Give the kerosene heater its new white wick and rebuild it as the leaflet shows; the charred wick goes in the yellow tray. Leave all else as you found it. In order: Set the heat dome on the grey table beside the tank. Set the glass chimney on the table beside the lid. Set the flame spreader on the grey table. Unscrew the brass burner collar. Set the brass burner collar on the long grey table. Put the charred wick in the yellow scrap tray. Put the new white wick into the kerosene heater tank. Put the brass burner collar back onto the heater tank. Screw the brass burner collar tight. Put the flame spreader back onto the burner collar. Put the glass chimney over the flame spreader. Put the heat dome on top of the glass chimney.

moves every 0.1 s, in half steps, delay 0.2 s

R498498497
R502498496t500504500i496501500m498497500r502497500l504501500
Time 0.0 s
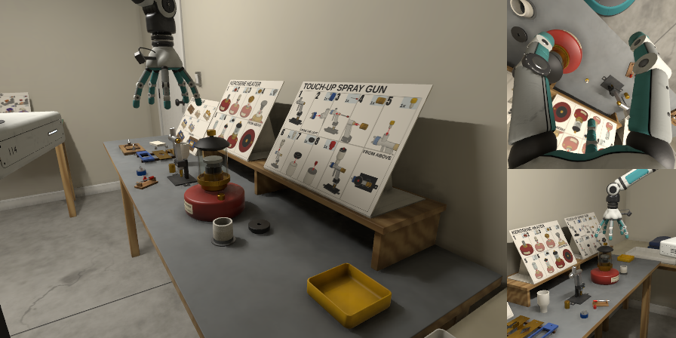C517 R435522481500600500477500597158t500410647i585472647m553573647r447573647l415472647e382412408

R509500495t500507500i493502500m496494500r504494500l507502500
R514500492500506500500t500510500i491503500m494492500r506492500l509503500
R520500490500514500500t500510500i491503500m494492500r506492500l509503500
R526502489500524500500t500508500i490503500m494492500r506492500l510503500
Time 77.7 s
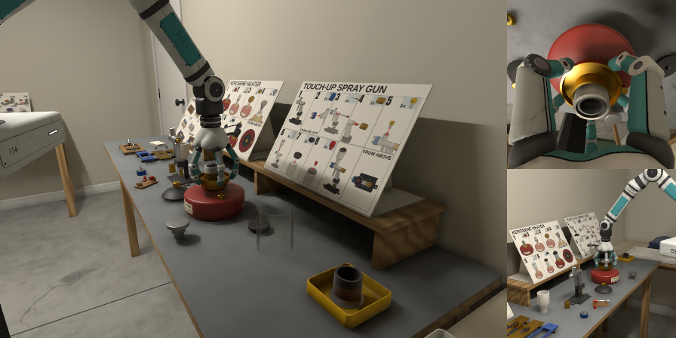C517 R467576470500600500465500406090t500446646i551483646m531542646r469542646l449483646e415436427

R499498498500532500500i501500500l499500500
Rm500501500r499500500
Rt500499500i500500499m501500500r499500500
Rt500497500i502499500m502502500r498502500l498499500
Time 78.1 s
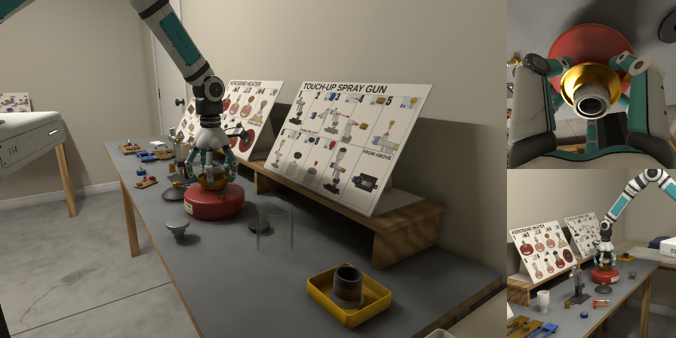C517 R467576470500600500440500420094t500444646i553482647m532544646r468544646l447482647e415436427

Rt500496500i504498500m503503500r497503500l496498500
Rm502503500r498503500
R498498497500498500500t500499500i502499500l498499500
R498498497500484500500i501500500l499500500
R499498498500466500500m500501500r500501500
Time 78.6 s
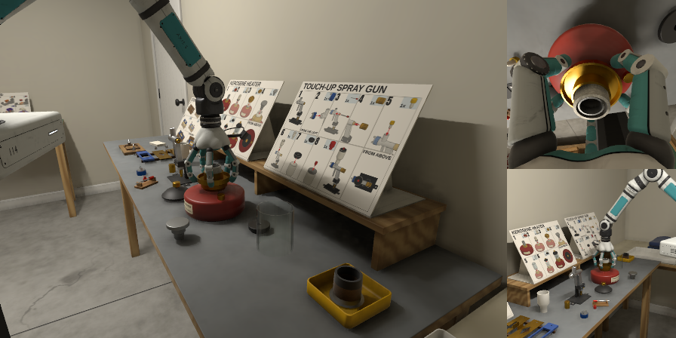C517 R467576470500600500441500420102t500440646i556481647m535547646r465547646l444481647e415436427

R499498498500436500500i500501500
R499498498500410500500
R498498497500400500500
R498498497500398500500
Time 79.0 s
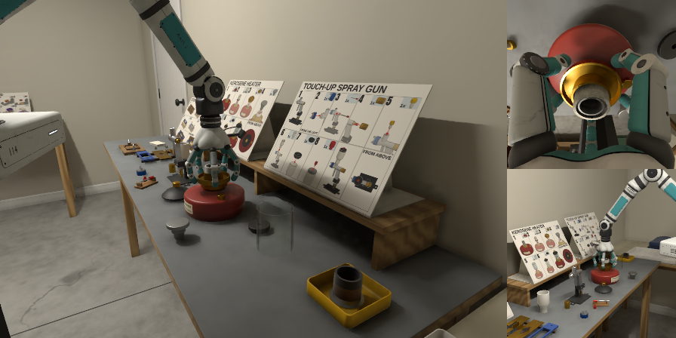C517 R467576470500600500465500406102t500440646i556481647m535547646r465548646l444481647e415436427

R499498498500396500500
R499498498500396500500
R499498498500398500500
R498496497500398500500
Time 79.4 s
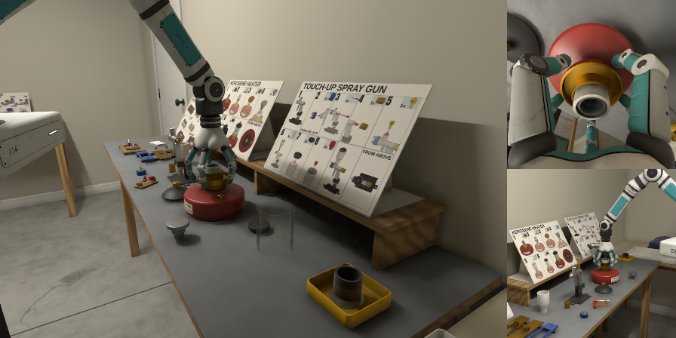C517 R467576470500600500551500414102t500440646i557482647m535547646r465548646l444481647e415436427

R498496497500398500500
R499498498501398502500
R499498498501398502500
R499498498500396500500
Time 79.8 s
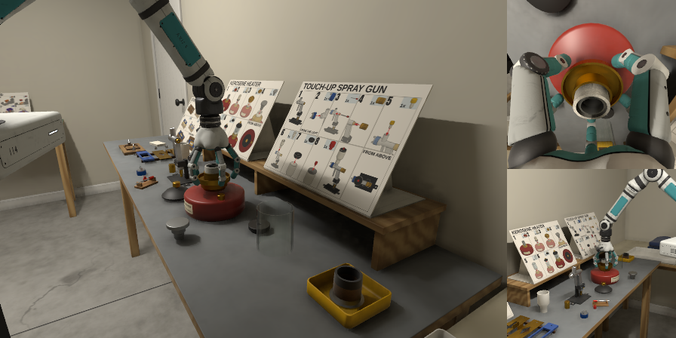C517 R467576470500600500597500475102t500440646i557482647m535547646r465548646l444481647e415436427

R499498498500396500500
R498498497500398500500
R498498497500398500500
R499498498500398500500
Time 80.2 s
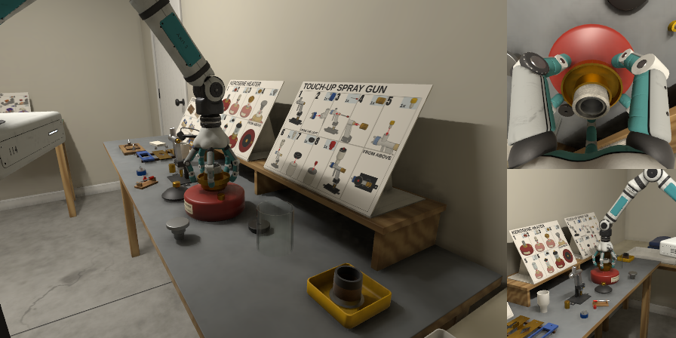C517 R467576470500600500590500544102t500440646i557482647m535547646r465548646l444481647e415436427

R499498498500404500500t500503500i498501500m498498500r502498500l502501500
R499498498500424500500t500505500i495501500m497496500r503496500l505502500
R499498498500448500500t500505500
R498498497500474500500t500505500i495501500m497496500r503496500l505502500
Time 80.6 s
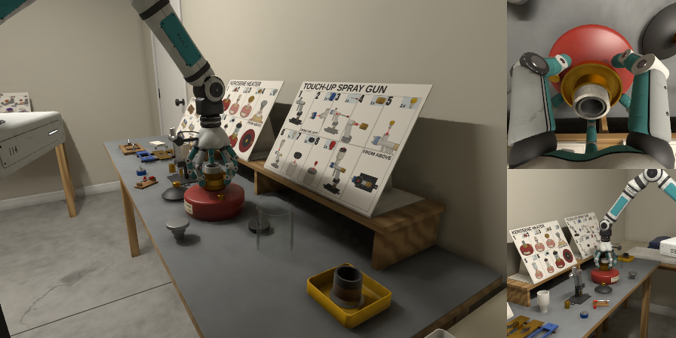C517 R467576470500600500527500596100t500441646i556482647m534547646r466547646l444482647e415436427

R498498497t500505500i495502500m500499500r500500501l505502500
Rt500502500i497501500m499497500r502498500l503501500
Rt500510499i485505498m491486498r510486498l515505498
R498498497502504499500t500518496i474508493m483476493r518476493l526508493
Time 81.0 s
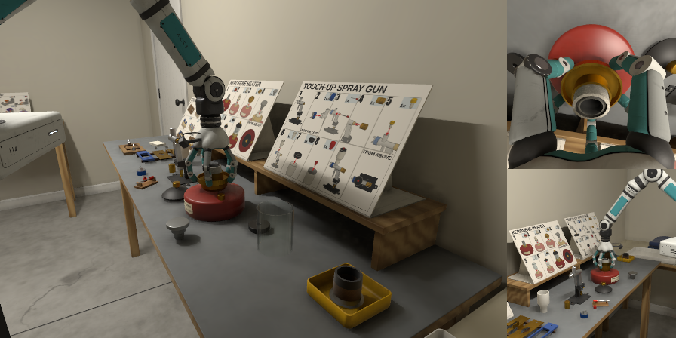C517 R467576470500600499511501599095t500446647i552483647m533546646r467545647l448483647e415436427

R498500497502518499500t500523494i468510490m480471490r520472490l532510490
R498502497500540500500
R498500497500570500500t500521495i470511491m481473491r519474491l530509491
R498500497500594500500t500520495i472511492m482474492r518475492l529509492
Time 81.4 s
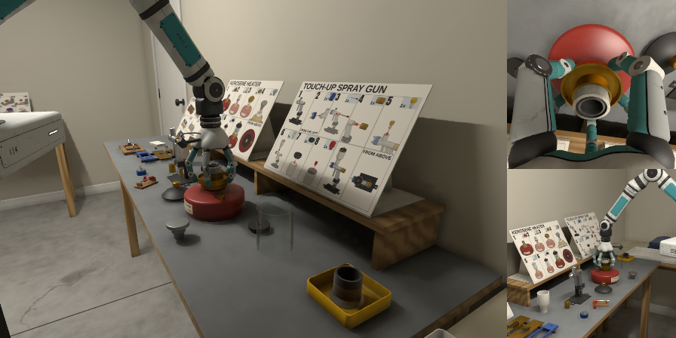C517 R467576470500600500526500597091t500448646i550483646m531544646r469543646l450484646e415436427

R499500498500602500500m483475492l528508492
R499500498500602500500t500519496i473510493m483476493r517476493l527508493
R498500497500604500500
R498500497500604500500m483475493
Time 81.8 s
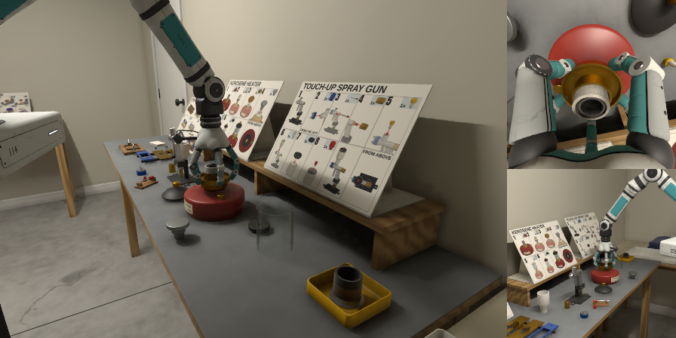C517 R467576470500600500579500561091t500448646i551483646m531544646r469543646l450484646e415436427

R498500497500602500500t500518496
R498500497500602500500
R498500497500604500500
R498500497500604500500
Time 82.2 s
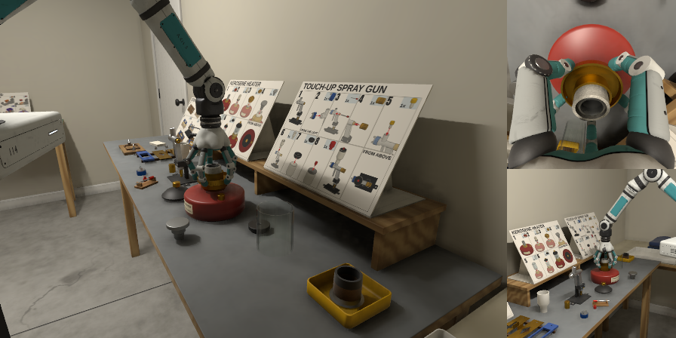C517 R467576470500600500597500477091t500448646i551483646m531544646r469543646l450484646e415436427

R498500497500602500500
R498500497500602500500
R498500497500602500500
R498500497500602500500
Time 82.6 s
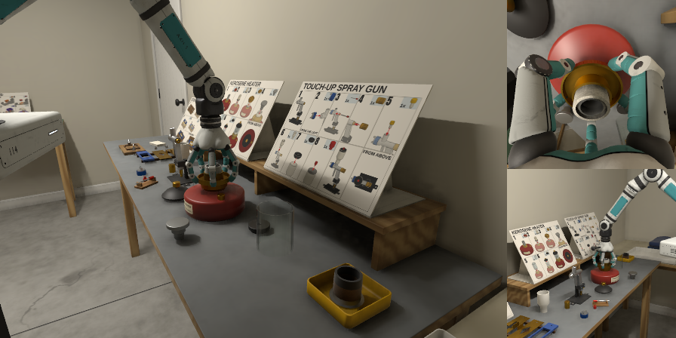C517 R467576470500600500551500414091t500447646i551483646m531544646r469543646l450484646e416436427

R498500497500604500500t500519496i473511493r518476492
R498500497500604500500
R498498497500592500500t500511498i484507497m490486497r510486497l516505497
R498498497500572500500t500501500i498501500m499499500r501499500l502501500
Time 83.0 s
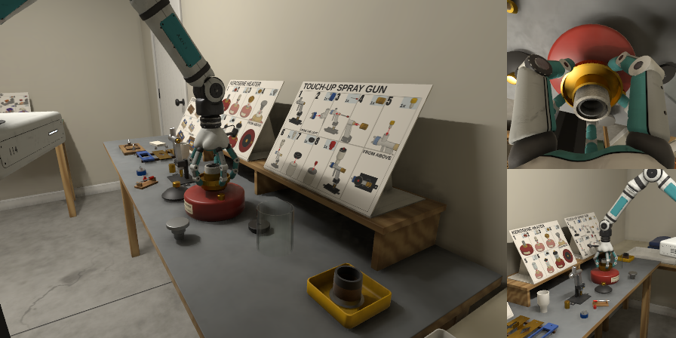C517 R467576470500600500475500403091t500447646i551483646m531544646r469543646l450484646e416436427

R498498497500548500500t500499500i501500500m500501500r500501500l499500500
Rm500501500r500501500
R498500497500504500500t500500499m500501500
Rt500499500i501500500m500501500r499501500l499500500
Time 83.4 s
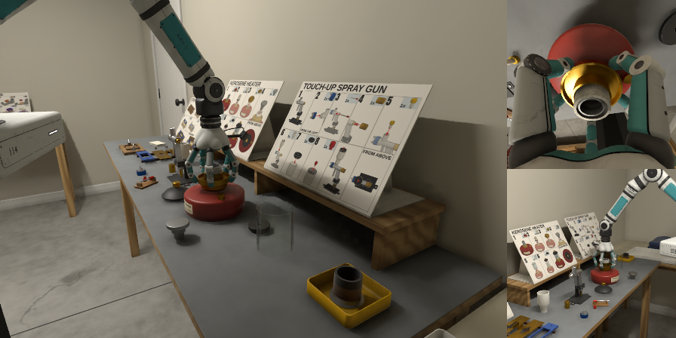C517 R467576470500600500441500419094t500445646i553482647m532545646r468544647l448483647e415436427

Rt500496500i504499500m503503500r497504500l496499500
Rt500495500i505499500m503503500l495499500
Rt500496500m502502500l496499500
R499496498500492500500t500499500i501500500r499501500
R499496498500478500500
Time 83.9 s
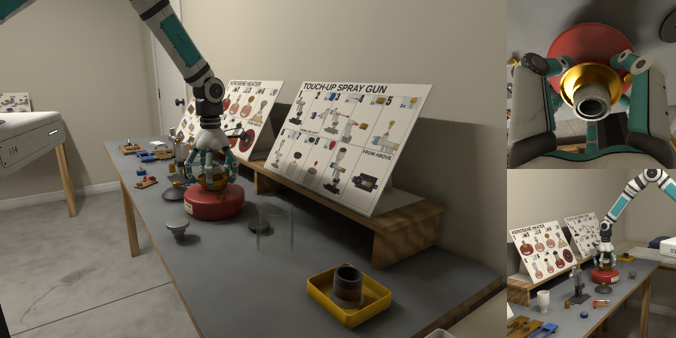C517 R467577470500600500440500420102t500441646i556481647m534548646r465548647l444482647e416436427

R499496498500456500500
R499496498500424500500
R499498498500404500500
R499498498500398500500
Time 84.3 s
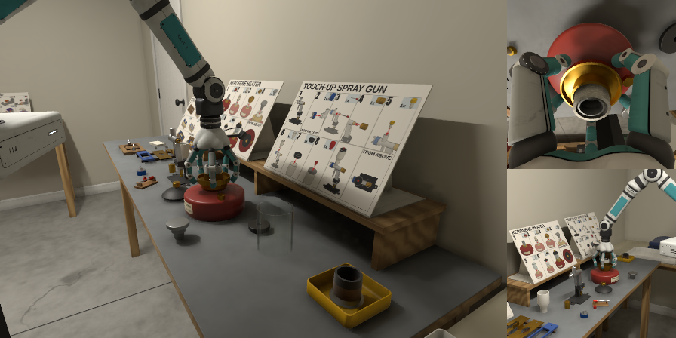C517 R467576470500600500464500407103t500440646i557481647m535548646r465548647l443482646e415436427

R499498498500398500500
R498498497502398499500
R498498497501398502500
R501498497500398500500
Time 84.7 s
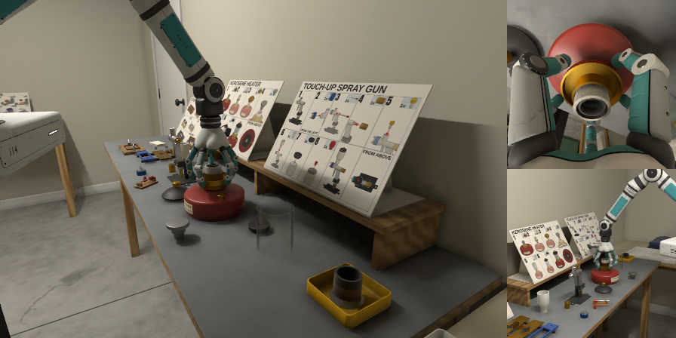C517 R467576470500600499531499405103t500440646i557481647m535548646r465548647l443482646e415436427

R501498497500396500500
R498498497500396500500
R499498498500398500500
R499498498500398500500
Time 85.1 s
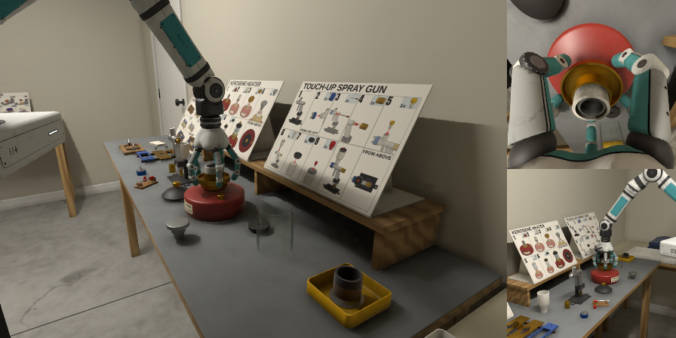C517 R467576470500600500589500455103t500440646i557481647m535548646r465548647l443482646e415436427

R499498498500398500500
R498498497500398500500
R498496497500396500500
R499496498500396500500
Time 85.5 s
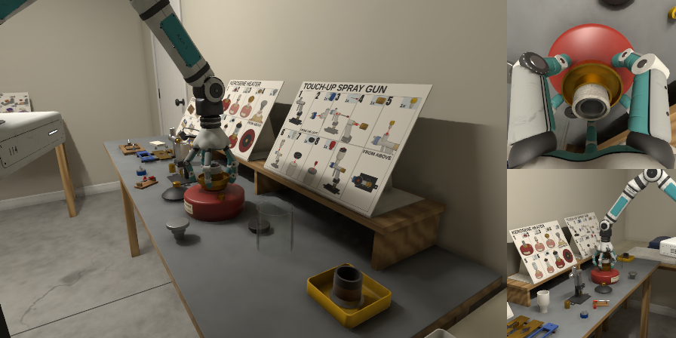C517 R467576470500600500595500532103t500440646i557481647m535548646r465548647l443482646e415436427

R499498498500398500500m500499500l501500500
R499500498500412500500t500504500i496502500m498496500r502497500l504501500
R498498497500432500500t500505500i495502500m497496500r503496500l505501500
R498498497500458500500t500505500i495502500m497496500r503496500l505502500
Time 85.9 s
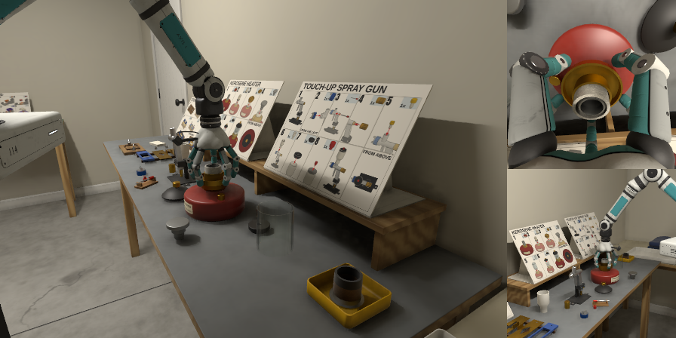C517 R467576470500600500543500590103t500440646i557481647m535548646r465548647l443482646e415436427

Rt500505500i495502500m497496500r503496500l505502500
Rt500505500i495502500m501500500r501500500l505502500
Rt500505500i493502499m495493499r505494499l508503499
Rt500513498i481506496m488482496r513483496l519506496
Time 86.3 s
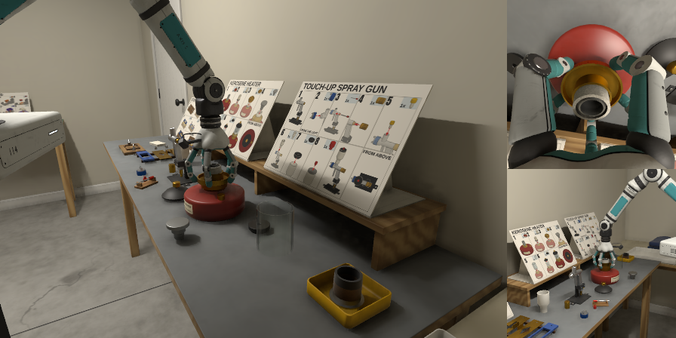C517 R467576470500600500510500599095t500445646i552483647m533545646r467545647l448483647e415436427

R497498499500510500500t500521495i470510491m480472491r520473491l530510491
R499500498500524500500t500522495i469510491m480472491r520472491l532510491
R499500498500550500500m480474491
R499500498500578500500t500521495i471510492m480475492r519474492l530510492
R499500498500594500500t500520495i472510492m481476492r518475492l529510492
